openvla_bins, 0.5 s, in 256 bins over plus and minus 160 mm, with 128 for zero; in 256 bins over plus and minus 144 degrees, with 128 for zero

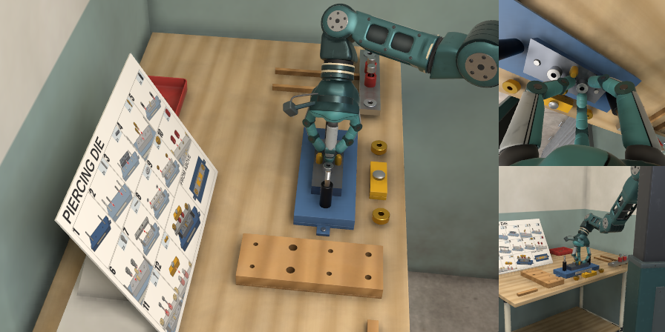R 154 -33 1549, -2 76 65, 12 -64 75, 24, tips 0 -21 152, 18 10 152, -18 10 152. Base. Camera 1849, 0 -76 -66

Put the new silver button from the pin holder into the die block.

128 112 114 129 126 130 105 128 115 128 139 135 128 117 135 128 128 128 128
